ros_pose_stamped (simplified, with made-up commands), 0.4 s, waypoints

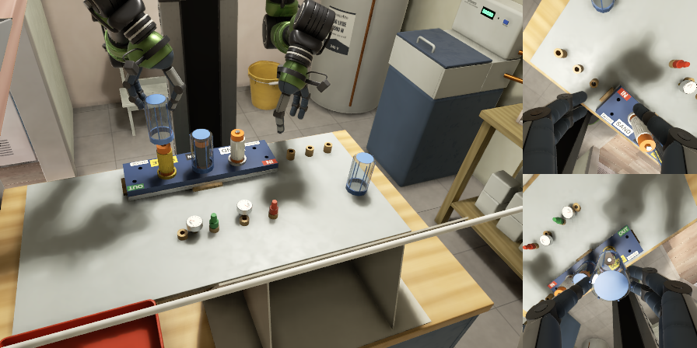R 452 -170 249, 0 0 -100, -45 -90 0, 47, tips 0 -32 145, 12 33 147, -12 32 147. L 450 141 166, 1 0 -100, 68 -73 0, 64, tips 0 42 146, 12 -40 147, -12 -40 146. Base. Camera 1239 -172 722, -72 23 -66, 26 96 5
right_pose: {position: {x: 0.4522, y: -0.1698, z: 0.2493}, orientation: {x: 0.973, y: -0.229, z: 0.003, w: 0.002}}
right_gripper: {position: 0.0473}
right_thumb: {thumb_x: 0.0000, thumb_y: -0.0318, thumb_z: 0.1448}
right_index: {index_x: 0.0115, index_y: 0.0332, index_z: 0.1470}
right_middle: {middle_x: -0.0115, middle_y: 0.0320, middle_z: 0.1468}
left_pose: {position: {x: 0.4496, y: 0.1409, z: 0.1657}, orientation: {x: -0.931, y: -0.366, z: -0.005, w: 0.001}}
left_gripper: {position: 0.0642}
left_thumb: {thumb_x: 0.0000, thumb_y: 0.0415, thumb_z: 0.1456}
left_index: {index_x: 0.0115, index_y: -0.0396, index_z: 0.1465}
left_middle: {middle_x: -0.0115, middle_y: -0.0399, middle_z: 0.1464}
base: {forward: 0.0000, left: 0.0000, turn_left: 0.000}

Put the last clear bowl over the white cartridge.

right_pose: {position: {x: 0.4526, y: -0.1667, z: 0.2338}, orientation: {x: 0.978, y: -0.207, z: 0.002, w: 0.008}}
right_gripper: {position: 0.0335}
right_thumb: {thumb_x: 0.0000, thumb_y: -0.0152, thumb_z: 0.1411}
right_index: {index_x: 0.0115, index_y: 0.0182, index_z: 0.1440}
right_middle: {middle_x: -0.0115, middle_y: 0.0180, middle_z: 0.1438}
left_pose: {position: {x: 0.4601, y: 0.1538, z: 0.1689}, orientation: {x: -0.920, y: -0.391, z: -0.004, w: 0.001}}
left_gripper: {position: 0.0746}
left_thumb: {thumb_x: 0.0000, thumb_y: 0.0465, thumb_z: 0.1456}
left_index: {index_x: 0.0115, index_y: -0.0456, index_z: 0.1465}
left_middle: {middle_x: -0.0115, middle_y: -0.0449, middle_z: 0.1464}
